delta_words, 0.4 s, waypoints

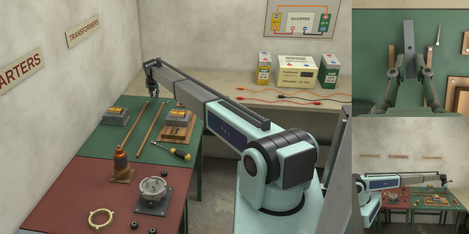R -147 812 1607, 0 91 41, 99 6 -13, 18. Base. Camera 890, -2 51 86, 100 3 0

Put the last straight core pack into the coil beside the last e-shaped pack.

R right 99 up 14 near 82 tipnear 1 ccw 35 tipright 3 close 18
